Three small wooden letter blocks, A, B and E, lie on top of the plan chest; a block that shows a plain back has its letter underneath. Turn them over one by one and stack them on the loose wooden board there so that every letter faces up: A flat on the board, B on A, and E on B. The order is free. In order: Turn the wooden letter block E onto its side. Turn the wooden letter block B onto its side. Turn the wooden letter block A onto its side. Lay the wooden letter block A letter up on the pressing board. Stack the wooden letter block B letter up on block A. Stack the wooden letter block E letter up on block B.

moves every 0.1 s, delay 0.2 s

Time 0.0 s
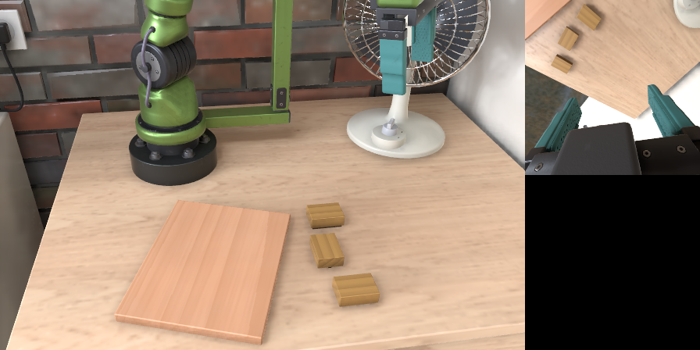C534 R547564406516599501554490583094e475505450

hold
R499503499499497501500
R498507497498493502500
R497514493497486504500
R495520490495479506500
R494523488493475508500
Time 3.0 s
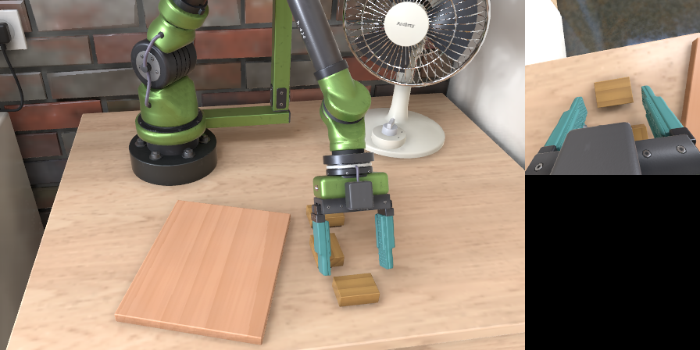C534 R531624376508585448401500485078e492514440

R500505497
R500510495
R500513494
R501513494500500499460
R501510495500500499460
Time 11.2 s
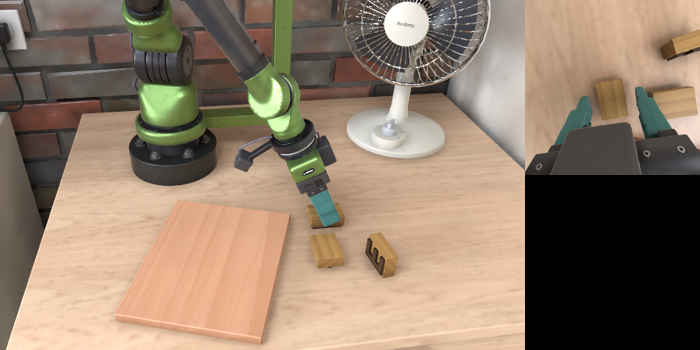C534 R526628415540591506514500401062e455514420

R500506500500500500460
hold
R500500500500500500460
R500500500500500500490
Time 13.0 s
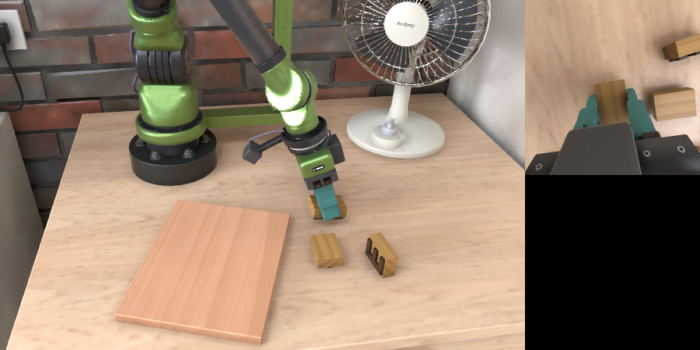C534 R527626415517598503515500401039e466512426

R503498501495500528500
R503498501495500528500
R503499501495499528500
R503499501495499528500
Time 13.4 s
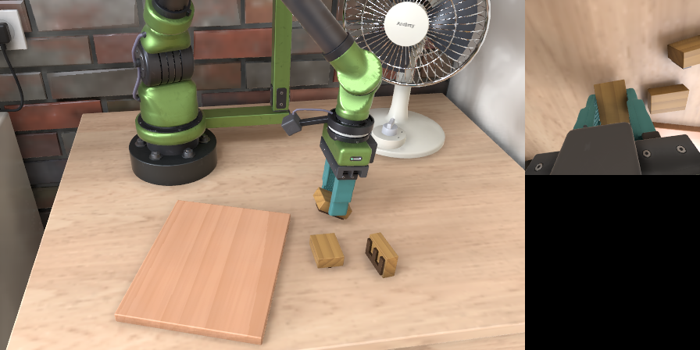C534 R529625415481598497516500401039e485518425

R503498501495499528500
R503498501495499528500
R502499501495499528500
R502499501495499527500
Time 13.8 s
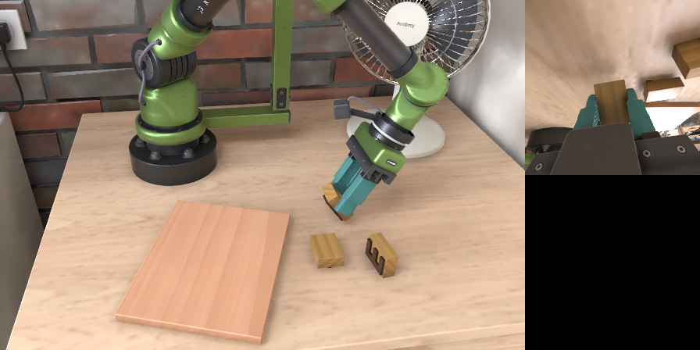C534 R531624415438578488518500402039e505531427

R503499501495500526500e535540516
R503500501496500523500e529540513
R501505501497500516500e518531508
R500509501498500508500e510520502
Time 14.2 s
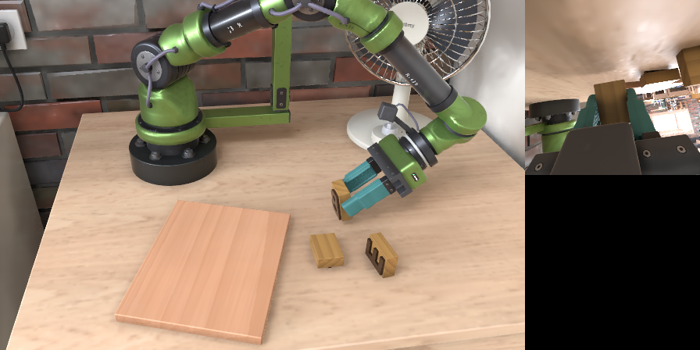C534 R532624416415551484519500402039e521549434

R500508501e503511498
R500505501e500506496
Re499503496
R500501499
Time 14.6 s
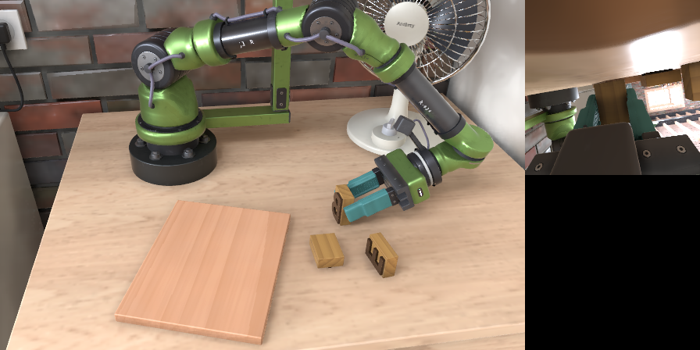C534 R532627416410541482519500402039e524555434

hold
R500500500
R500500501500500500523
hold
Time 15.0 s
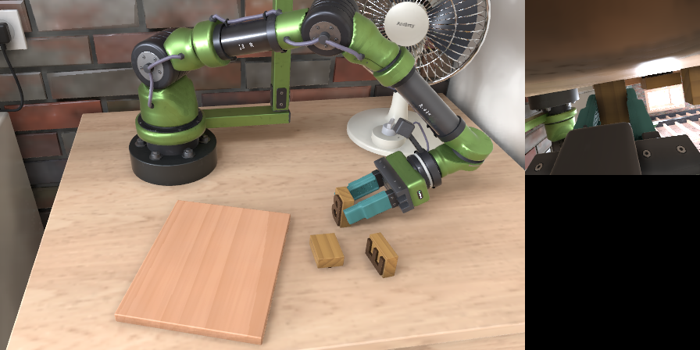C534 R532627416410541482519500402039e524555433

hold
hold
hold
hold
hold
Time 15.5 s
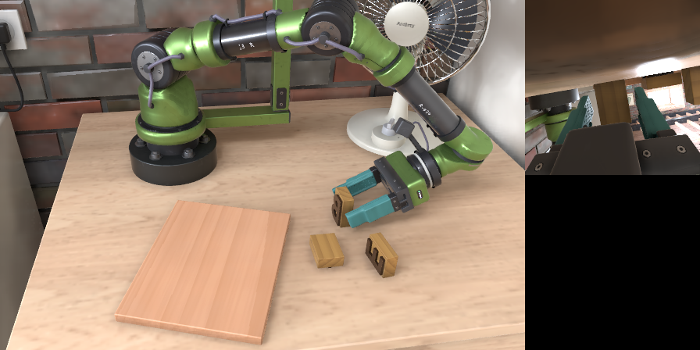C534 R532627416410541482519500402062e524555433

hold
R504496500
R508491501
R512485502499501499500
R514481501497503496500e499493504
R508481497493508490500e489483490
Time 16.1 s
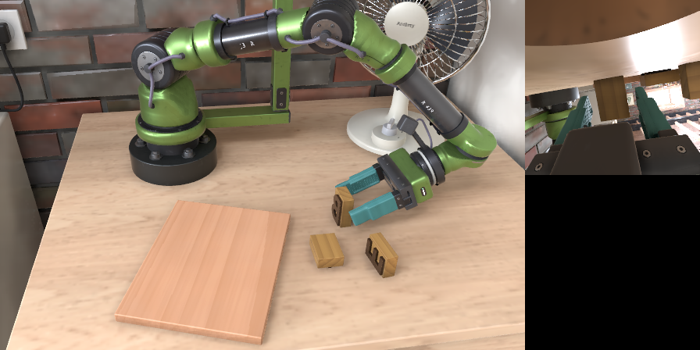C534 R534625416410541483519500402062e524554436

R500483492489513484500
R495485490487516481500
R493487490486517480500
R492489490486517480500
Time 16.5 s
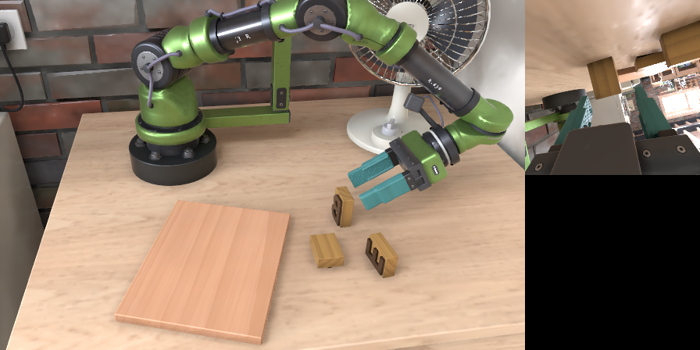C534 R537617414417555489503485401062e516544429

R493490489486517480500
R493492489486517480500
R493495489486517480500
R493498489486517480500
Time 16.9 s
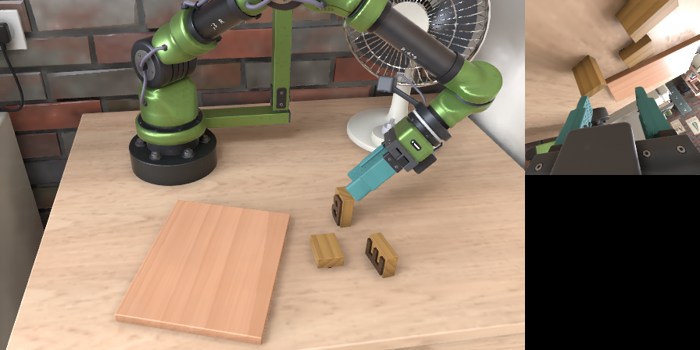C534 R534612409436576494471468410062e500530421

R493500489485516480500
R493503489485516480500
R493505489486517480500
R493508489486517480500e472483508
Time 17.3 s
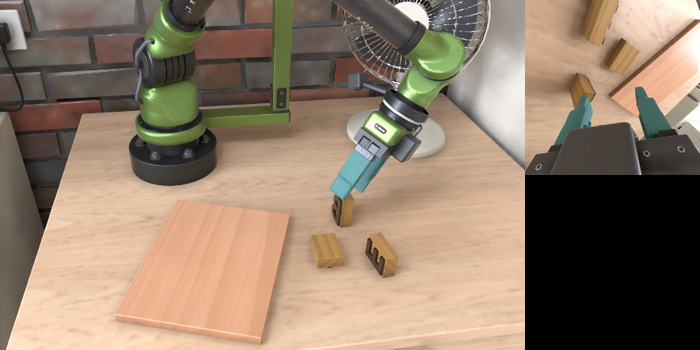C534 R530611405459591488440464429062e485519423

R494510489486517480500
R494512489486516479500
R493514489486516479500
R493515489486516481500
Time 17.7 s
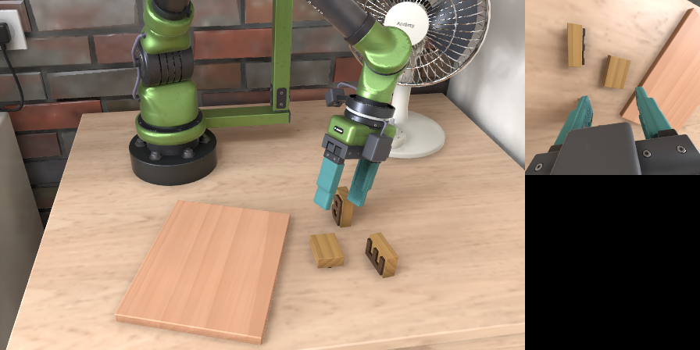C534 R527615400484595475415474455062e475513428

R494515489487515482500
R496512492490512485500
R497509495493509489500
R498505498496505493500
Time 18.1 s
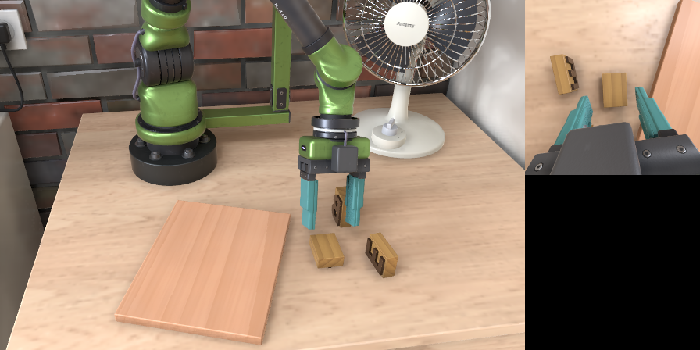C534 R524622395504590456402495481062e474510432

hold
hold
R501506498500501500500
R501512497
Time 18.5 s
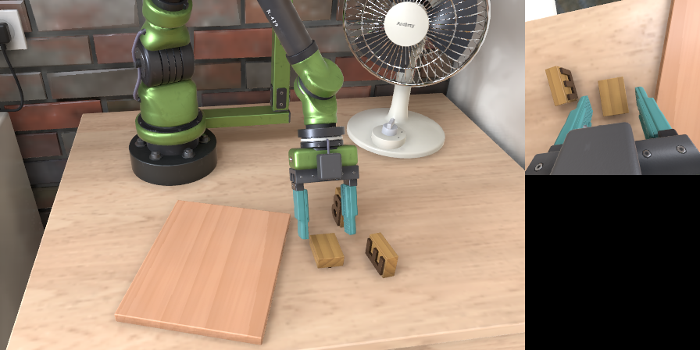C534 R523624394507588453401500485062e475510433

R500514497
R500513497499500500460
R501510498499500500460
R500506498500500500460
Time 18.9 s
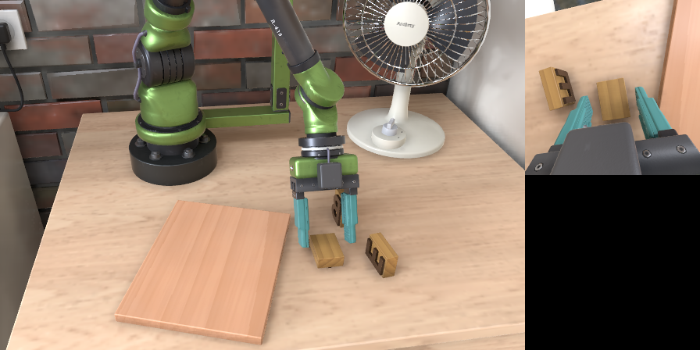C534 R524629393507588452401500486062e479513429

R500503499
hold
R500500500500500500460
R500499500500500500490
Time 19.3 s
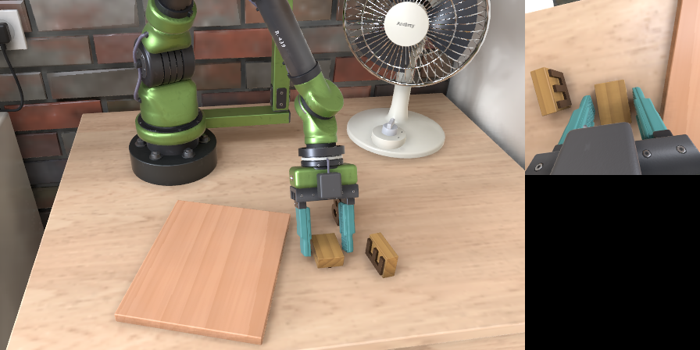C534 R524631393507588452401500486041e480514427

R500499500500500500490
R500500500500500500490
hold
hold
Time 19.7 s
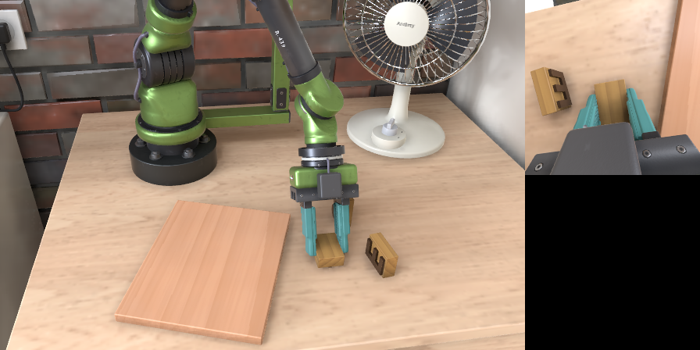C534 R524631393507588452401500486039e480514427

hold
R500496500
R500492500
R500489499504501501500
R500488499508501501500
R500492498516501501500
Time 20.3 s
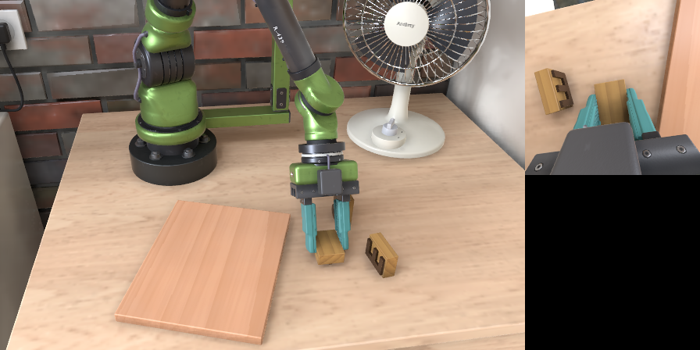C534 R524628392506589454401500486039e478513429

R500496496523502502500
R501498496527502502500e477517462
R501499497528501502500e478524458
R501498497528501502500
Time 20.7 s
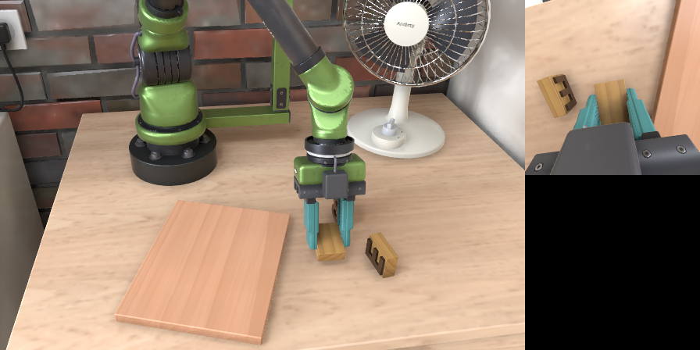C534 R524625391503599484401501490039e469516420

R501498497528501502500
R501499497528501502500
R500499497528501502500
R500499497528502502500
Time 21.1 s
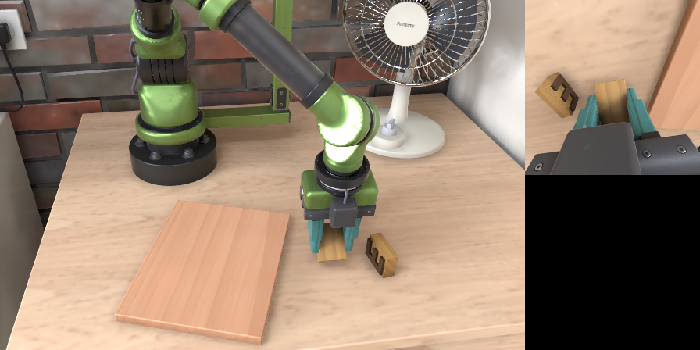C534 R524624389500595532400502493039e464529404

R500499497528502502500
R500499497528501502500
R501499497528501503500
R501500497526502503500e516548485
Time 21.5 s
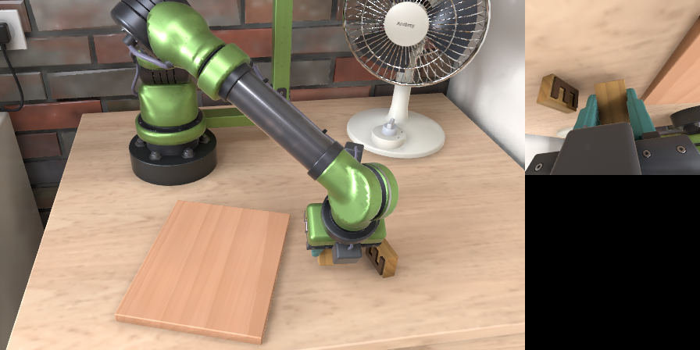C534 R524624388499573569400502496039e468546393

R500501497523502502500
R500505499516501501500
R501508500508500501500
R500508500503500501500
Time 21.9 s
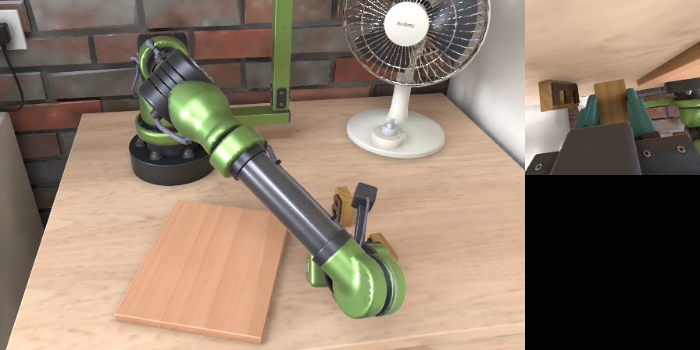C534 R525625387499550587400500499039e475565388

R500505500501500500500
R500502500
hold
hold
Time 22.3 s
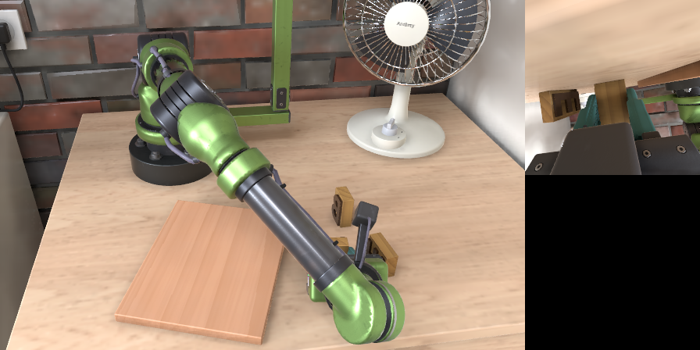C534 R525627387499548588400500499039e476568388

R500500500500500500523
hold
hold
hold
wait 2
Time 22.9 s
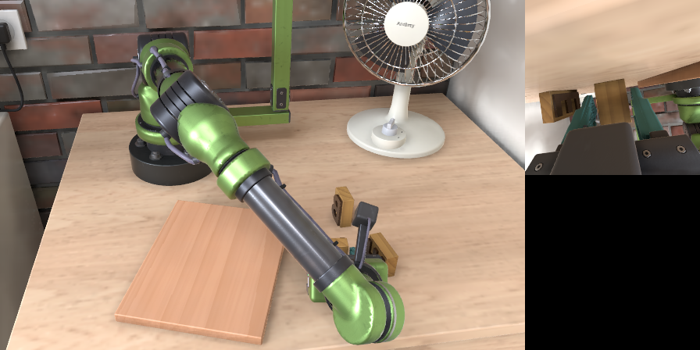C534 R525627387499548588400500499062e476568388

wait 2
R500500500494500500500
R500499500488500500500
R500499500480500500500
R500499500474500499500
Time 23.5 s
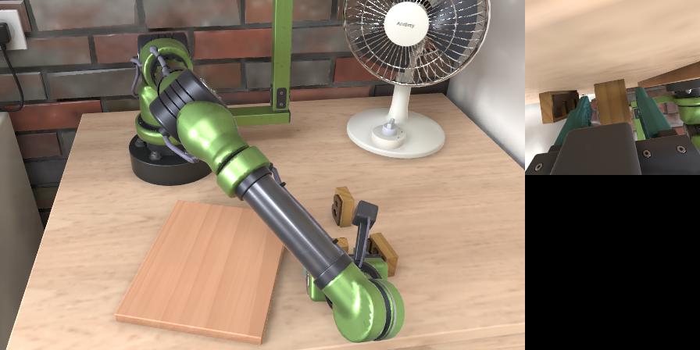C534 R525627387499556583400500499062e474563388

R500499500471500499500
R500499500470500499500e484453519
R500499500470500499500e487456523
R500499499469500500500e494457528
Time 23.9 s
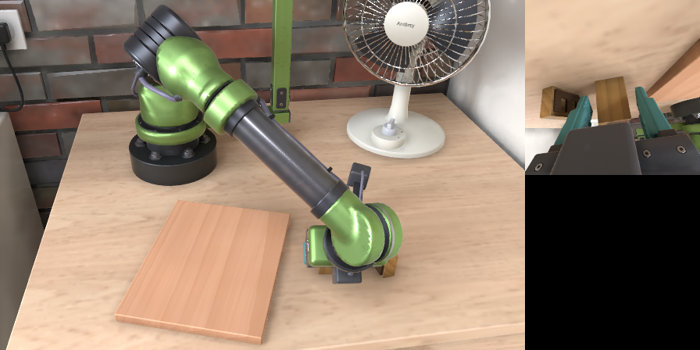C534 R525627387499582557400500498062e467542395

R500498499469500500500
R501498500470500499500
R500499500470500499500
R500499500470500500500
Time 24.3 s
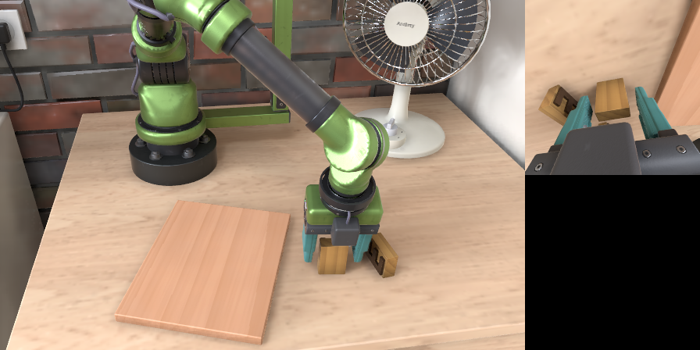C534 R525626387499599514400499499062e467524409

R500499500470500500500
R501499500472500499500e523485535
R501498501478501498500
R501498501485501499500
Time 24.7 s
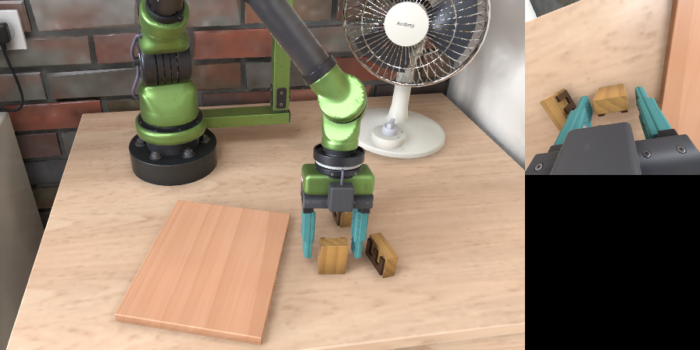C534 R524626387500595469400499498062e476514425

R500499500492500500500
hold
hold
hold
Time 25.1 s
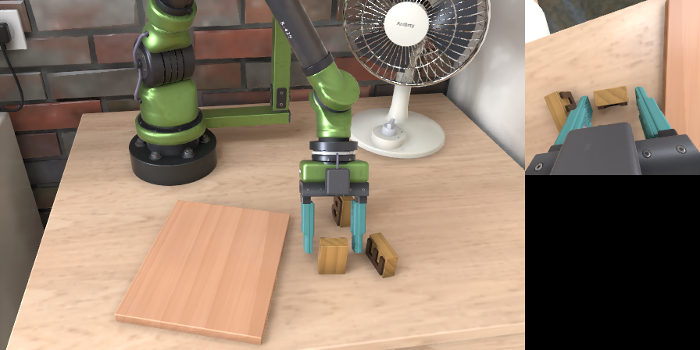C534 R525626387501587451400500498062e480513430

R501501500501500500460
R501501500501500500460
R500500500501500500460
R500500500
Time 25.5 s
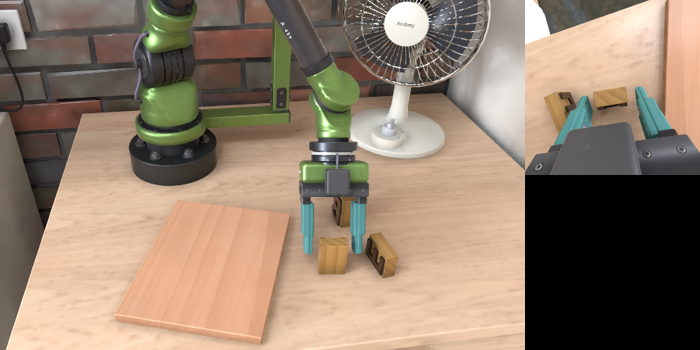C534 R525626388501588452400500498056e480513429

R500500500500501499460
R500500500500500500490
R500500500500500500490
R500500500500500500490
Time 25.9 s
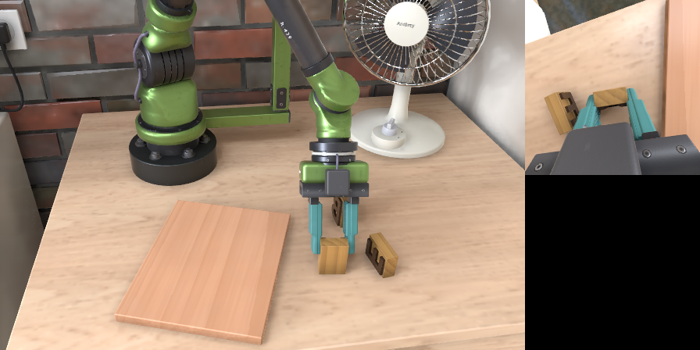C534 R525626387501588452400500498039e480513429

hold
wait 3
R500496500
R500492500
R497488500503501499500
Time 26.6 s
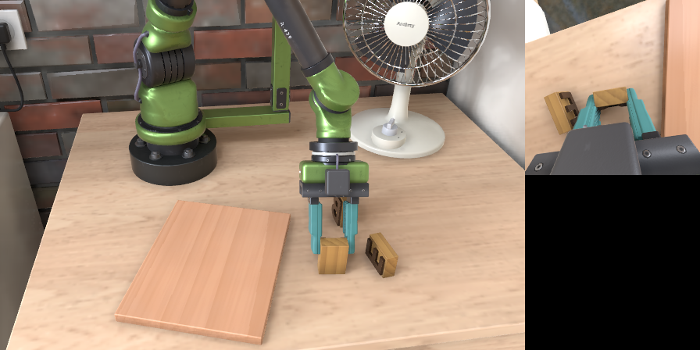C534 R525625388501588452400500498039e479513430

R492486500508502498500
R483488499516503498500
R477491500523504497500
R474492500526505495500
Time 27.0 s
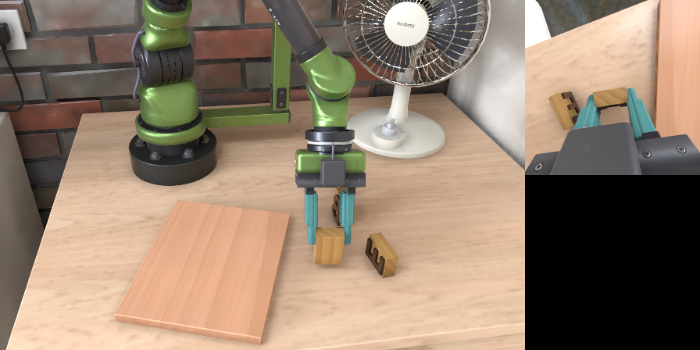C534 R521620387501593464400502502039e471510431

R474493500527506495500
R473495500528505495500e466511475
R473497501528505495500e467516472
R473499501527505495500
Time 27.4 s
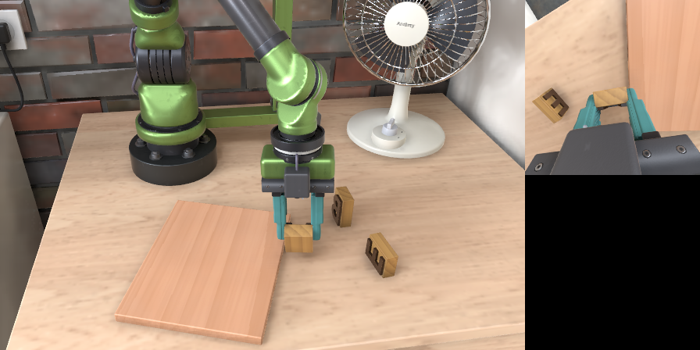C534 R509617387508600504401507512039e456512424

R473500501527505495500
R472502500527505495500
R473505500528505495500
R473507500528505496500
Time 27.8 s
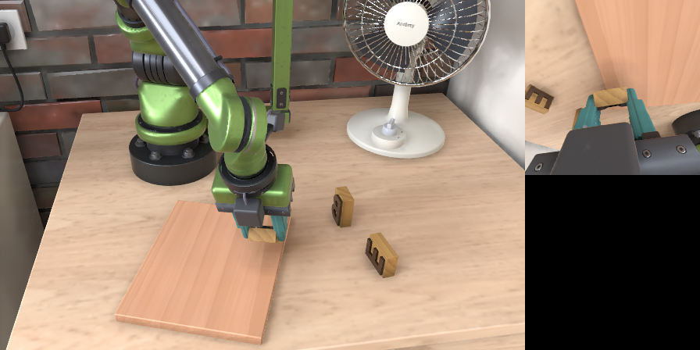C534 R495617388519586547403508525039e444521411

R473507501527505496500
R474508501526505495500
R476509500524505496500e482540479
R483509500517503498500
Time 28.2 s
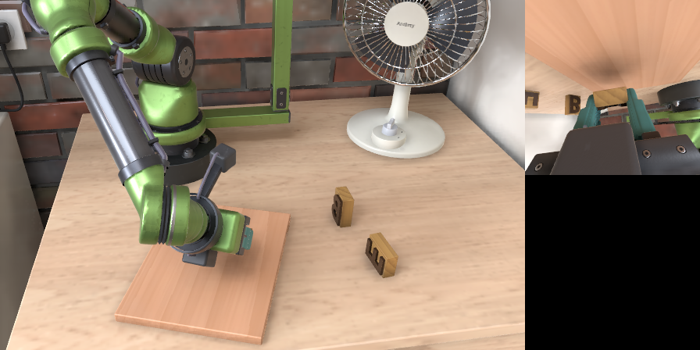C534 R484620388530559575406503535039e436538399

R490508501510502499500
R496506501
R499504500
hold
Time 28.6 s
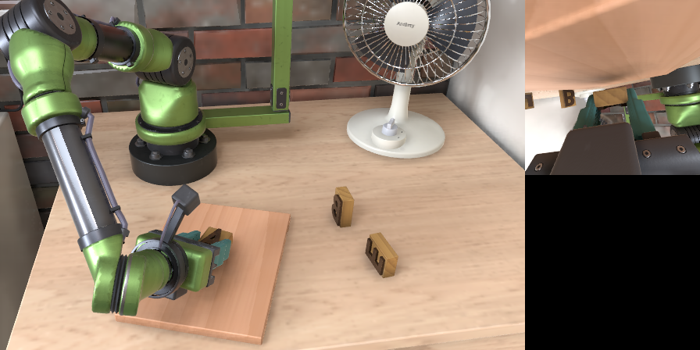C534 R480623388533548581407500538039e432547395

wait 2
R500501500
R500503500501500499500
R500504500
R500504500
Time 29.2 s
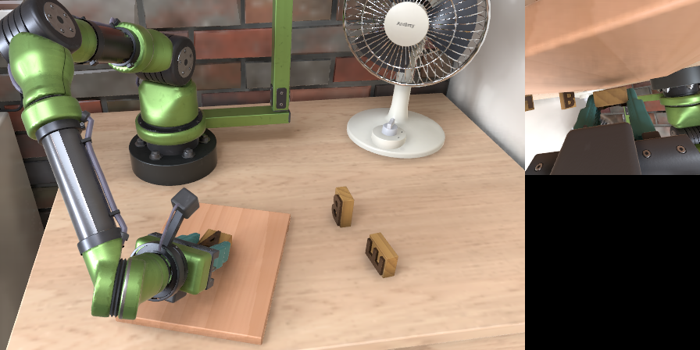C534 R480624388533548581407500537039e432548395

R500504500
R500503500
hold
hold
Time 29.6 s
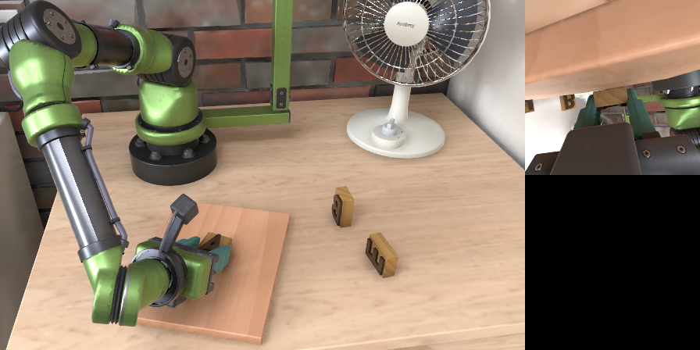C534 R480626388533547582407500537039e432550394

hold
R499500500500499500523
hold
R500500500500500500500
hold
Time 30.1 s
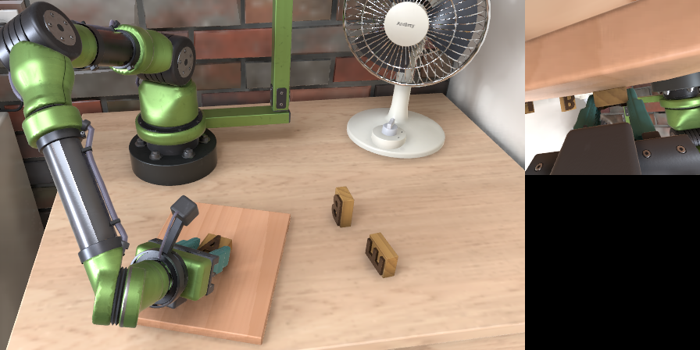C534 R480626388532547582407500537039e432550394

hold
hold
hold
hold
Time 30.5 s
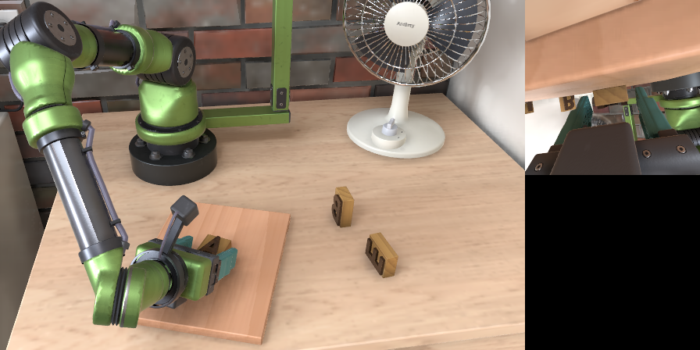C534 R480626388533547582407500537062e432550394

R500495499
R500490498
R501485498498497498500
R504483500495494495500
R512485505490489491500
R518489509486484488500
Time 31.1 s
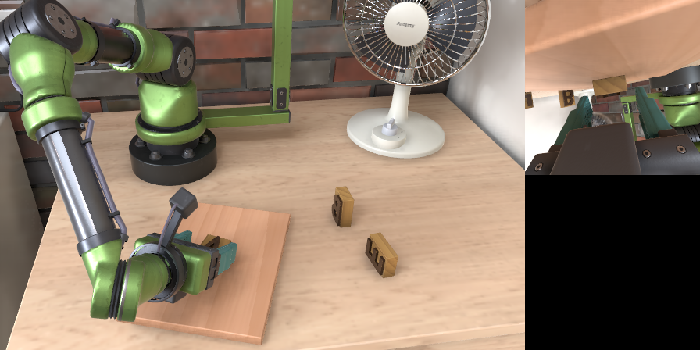C534 R480621387531549582406503534062e433546396

R521492512483481486500
R521493512483480486500e503483510
R521493512483481486500
R521493512483481485500
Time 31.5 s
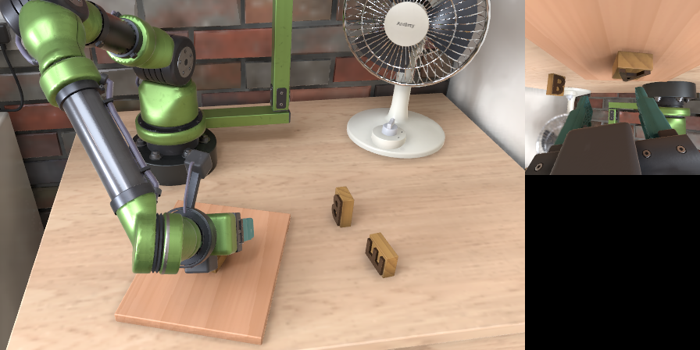C534 R488616391521561576404526507062e436538399

R521494513483481485500
R521495513483481486500
R521496512483481486500
R521497512483481485500
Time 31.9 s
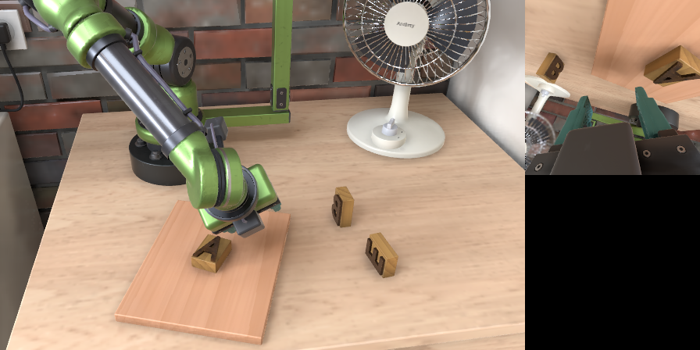C534 R499613398515578561417544465062e437530405

R521498512483481485500e497490510
R521499512483481486500e497492509
R521500512483481486500e497493509
R521501512483480485500e497494508
